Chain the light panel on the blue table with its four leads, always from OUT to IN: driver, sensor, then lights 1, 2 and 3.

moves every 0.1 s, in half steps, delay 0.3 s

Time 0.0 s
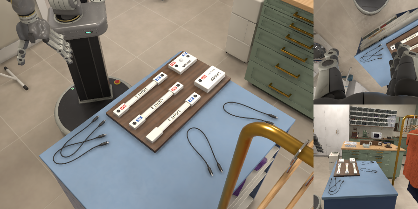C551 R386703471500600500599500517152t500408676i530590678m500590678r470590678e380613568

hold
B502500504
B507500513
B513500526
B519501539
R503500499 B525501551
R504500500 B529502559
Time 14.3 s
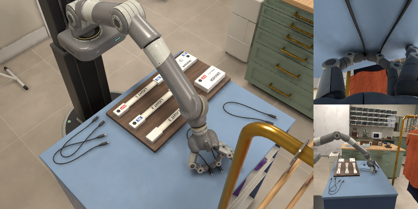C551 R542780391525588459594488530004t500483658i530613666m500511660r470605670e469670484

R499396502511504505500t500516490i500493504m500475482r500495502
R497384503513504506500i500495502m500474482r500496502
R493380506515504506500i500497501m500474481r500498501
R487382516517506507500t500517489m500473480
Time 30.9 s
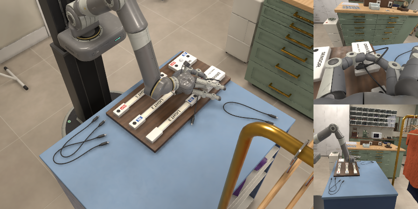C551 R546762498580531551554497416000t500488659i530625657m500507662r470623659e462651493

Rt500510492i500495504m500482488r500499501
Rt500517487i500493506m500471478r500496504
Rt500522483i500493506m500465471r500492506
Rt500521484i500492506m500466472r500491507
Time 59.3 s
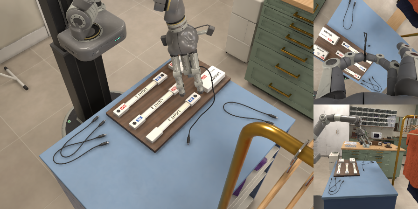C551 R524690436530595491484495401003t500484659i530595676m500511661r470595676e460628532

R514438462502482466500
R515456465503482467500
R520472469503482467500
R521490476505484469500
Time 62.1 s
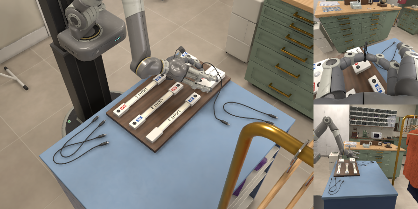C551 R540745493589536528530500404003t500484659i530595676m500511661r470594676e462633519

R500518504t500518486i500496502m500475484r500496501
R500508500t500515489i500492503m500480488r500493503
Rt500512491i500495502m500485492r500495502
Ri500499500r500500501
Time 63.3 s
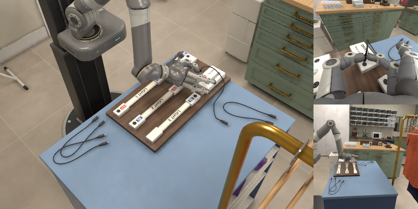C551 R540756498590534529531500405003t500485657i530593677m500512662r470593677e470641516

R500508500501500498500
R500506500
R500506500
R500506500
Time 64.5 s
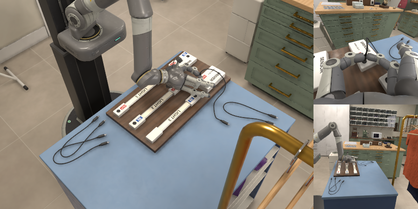C551 R540761498591531529531499405003t500485657i530595676m500512662r470595676e473647511

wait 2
R500502500500500500500t500511494m500481488
R500500500t500500501m500499500
R500498500t500498500m500501500
Rt500497500m500503500
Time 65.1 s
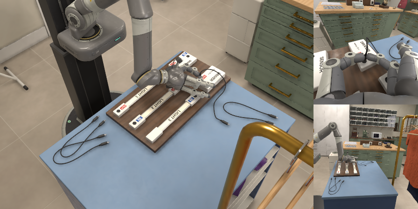C551 R540762498591531528530498405003t500485657i530595676m500512662r470595676e473647511

Rt500496500m500505500
Rt500492500i500508496m500510499r500508496
R500500500t500491500i500517491m500511498r500517491
Rt500494500i500517490m500508498r500517490
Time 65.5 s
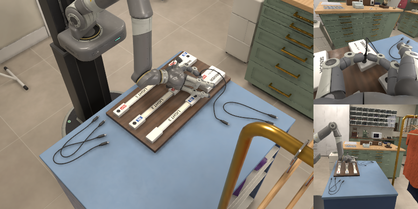C551 R540761498591531529531498405007t500483658i530595676m500513662r470595676e473647511

R506500502i500516489m500503499r500516489
R511500505i500514489r500514489
R513500506i500511491r500511491
R514500504i500507494r500507494
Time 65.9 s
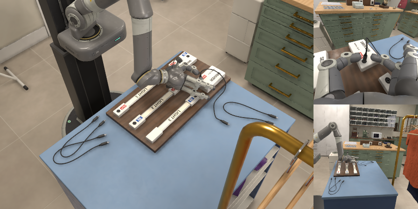C551 R540761498591531528530498405025t500475658i530611668m500524661r470611668e473647511

Ri500504497r500504497
hold
hold
R496500498t500504500m500495500
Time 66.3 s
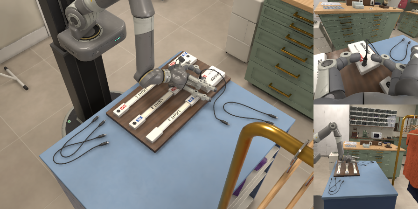C551 R543761499591531529531498405026t500474658i530623658m500524660r470623658e474647512

R496500498t500505500
R496500498m500494500
Rt500504500m500494500
Rt500503500m500494500
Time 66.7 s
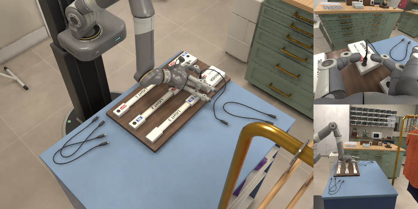C551 R543762499591531528530498405022t500476658i530625657m500521660r470625657e474647512

Rt500503500m500494500
Rt500504500m500494500
Rt500504500m500494500
R500502500t500500499m500499499
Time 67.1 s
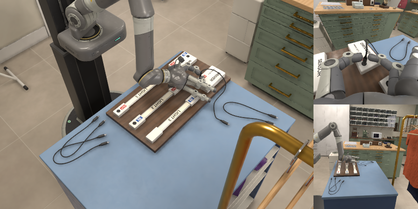C551 R542762499591531528530498405011t500480658i530625657m500515661r470625657e474647512

Rt500507495i500496503m500487491r500496503
Rt500514490i500493506m500476482r500493506
Rt500520487i500493506m500470476r500493506
Ri500492506m500470478r500492506
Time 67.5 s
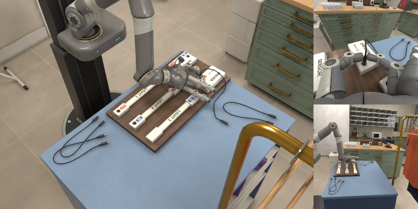C551 R542762499591531528530498405006t500482658i530625657m500512661r470625657e474647512

Ri500492506m500472480r500492506
Ri500492506r500492506
Rt500518489i500492505r500492505
Ri500492505r500492505
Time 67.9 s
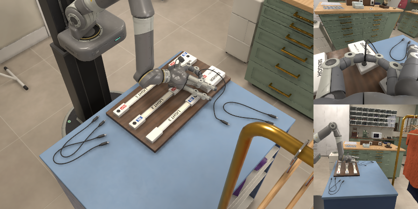C551 R543762499591531529530498405000t500485655i530617663m500507657r470617663e474647512

R504504500t500519489i500492505r500492505
R508508501i500492505r500492505
R508510501
R504514500
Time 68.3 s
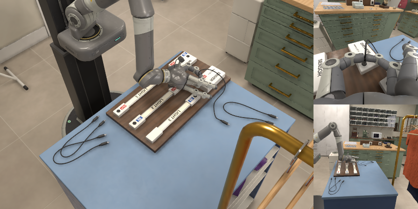C551 R543761499591531529530498405000t500485656i530606671m500507657r470606671e474647512

R503516499
R501518498
R500522500
R501518498
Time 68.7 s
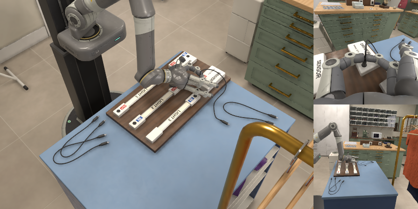C551 R544762499591531529530498405000t500485655i530600675m500507657r470600675e475648512

hold
hold
R498508499t500516491i500502498m500475483r500502498
R500500500499500497500t500507497i500512493m500489493r500512493
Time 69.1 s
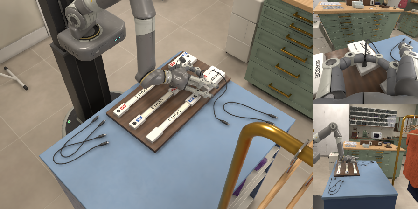C551 R544763499591531529530499405000t500485655i530599675m500507657r470599675e475649512

R500500500t500496501i500520487m500507501r500516490
Rt500492502i500521485m500513502r500516489
R501500498t500491502i500515488m500514502r500513490
Rt500491502r500511491
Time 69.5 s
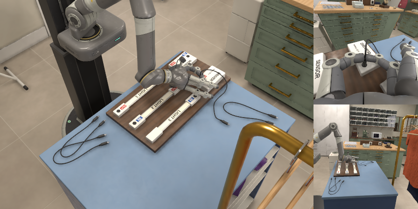C551 R544763499591531528530498405000t500485656i530606671m500508658r470606671e475648512

Rt500496501m500504501
R499498502t500499500
R494496499t500501500m500499500
R486494496r500501499
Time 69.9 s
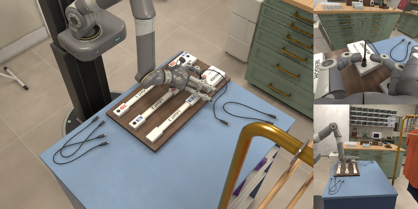C551 R544763499591530528530498405022t500476658i530624658m500522660r470622659e475649511

R475486493499498502500
R464476493498494504500
R455466498496488509500
R449458506494480515500
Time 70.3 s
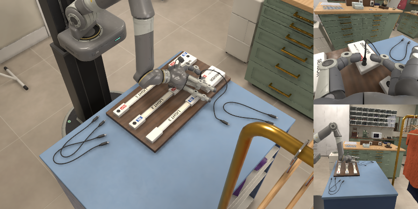C551 R542762499591530528530498405022t500476658i530625657m500521660r470624657e474648511

R451450518491470522500e452438545
R455446524486462527500
R461448525481458529500
R466452518477458529500
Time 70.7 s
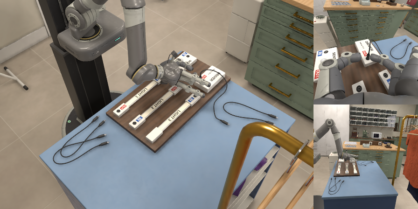C551 R531754500584539537541497409022t500476658i530625657m500521660r470625657e466639513

R481458503475456528500
R502468486474456526500
R523482466471456522500
R537492455470456520500
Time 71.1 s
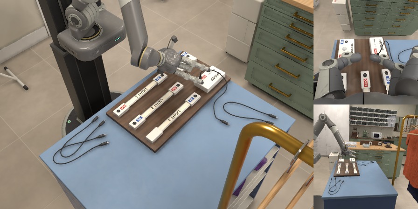C551 R522743504560561551567496426021t500476658i530625657m500521660r470625657e454626525

R546496450469458517500
R547498446466458514500e553534503
R544498447465458511500
R546498450464460508500
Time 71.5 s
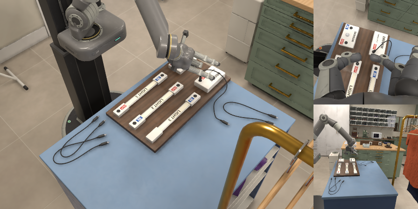C551 R527740496531581551588495454021t500476658i530625657m500521660r470625657e458627528

R544498447463460504500
R544498447464460502500
R543498447463460499500
R542500448463458495500
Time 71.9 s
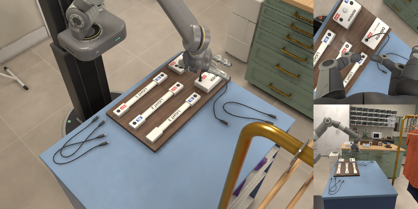C551 R536740485512592536598494481021t500476658i530625657m500521660r470625657e468635528

R539504449465458491500
R539510449465460489500e511506516
R537524449465460485500e506504516
R534536451466460483500e501500507
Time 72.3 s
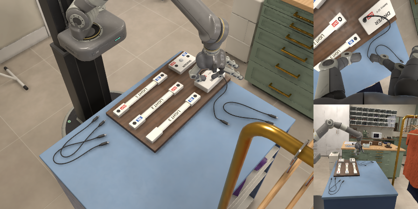C551 R546740472505599509598493519021t500476658i530625657m500521660r470625657e474640529

R531544453467460479500
R531552453470460478500
R528558455473464477500
R525560458477468477500
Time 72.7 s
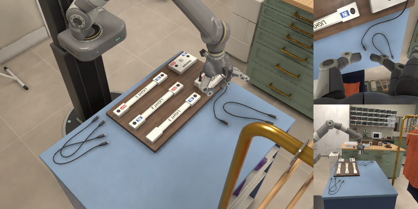C551 R555746460516598488586492550021t500476658i530625657m500521660r470625657e476641530

R516552468485474480500
R509544478489482484500
R505532489493492491500
R499522497
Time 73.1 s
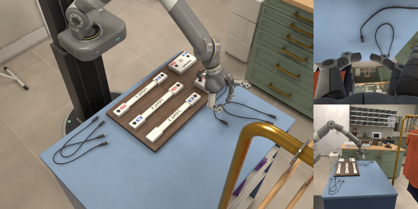C551 R562756451533592477570492571021t500476658i530625657m500521660r470625657e475643523

hold
R498502499
hold
R500502500500498500500
